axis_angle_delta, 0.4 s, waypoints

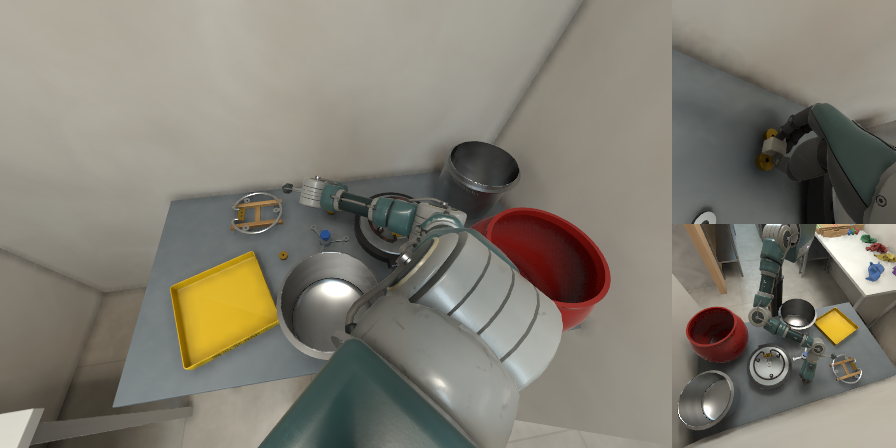R 475 -463 38, -10 -13 -99, 39 -92 8, 10, tips 15 35 124, 24 64 126, 6 56 125, -10 43 55, -22 42 50. Base. Head -48 56. Camera 100 -58 733, 37 -41 -83, -74 -67 0

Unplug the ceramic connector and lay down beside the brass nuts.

position: 0.1 -0.1 0.1; rotation: -0.19 0.10 0.98 4.2; gripper: 0.0; thumb: 0.4 1.0 -0.3; index: -0.2 -1.3 -0.4; middle: 0.0 0.2 0.1; ring: -0.1 0.0 0.0; little: 0.0 0.0 0.0
base: 0.0 0.0 0.0
head: 0.1 0.0
